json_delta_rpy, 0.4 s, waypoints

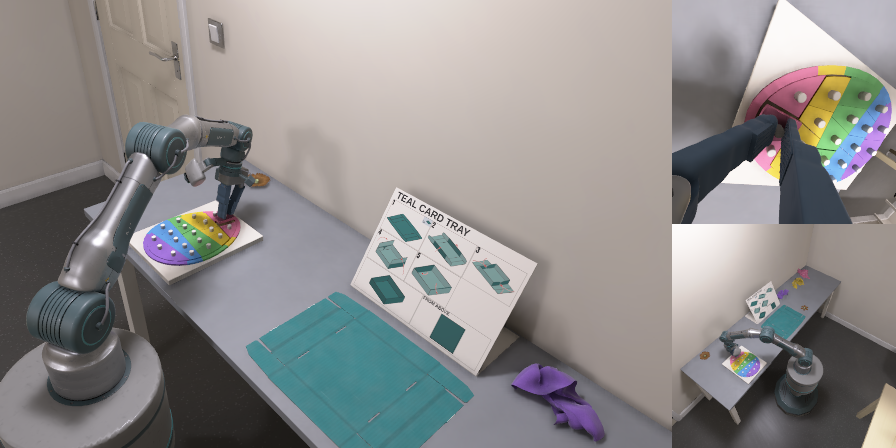R 659 52 807, -28 8 -96, -92 26 29, 11. Base. Camera -512 -773 1768, 76 29 -57, 39 -92 5

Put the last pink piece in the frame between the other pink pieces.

{"arm": {"position": {"x": -0.6, "y": 0.2, "z": -4.3}, "rotation": {"roll": 0.0, "pitch": -0.1, "yaw": 0.0}, "grip": 0.08}}
